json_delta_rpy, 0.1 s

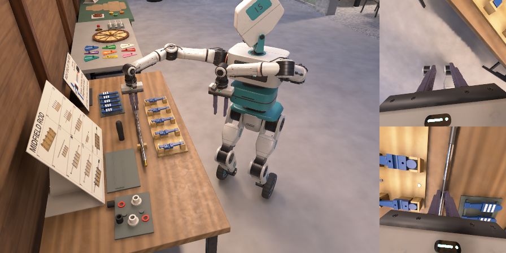R 494 -597 30, -1 0 -100, 72 -70 -1, 15. L 381 -65 105, 0 0 -100, 12 -99 0, 44. Base. Camera 1617 512 994, -69 -43 -59, -52 85 -2

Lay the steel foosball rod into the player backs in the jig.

{"right": {"position": {"x": 0.0, "y": -0.1, "z": 14.4}, "grip": 0.00}}
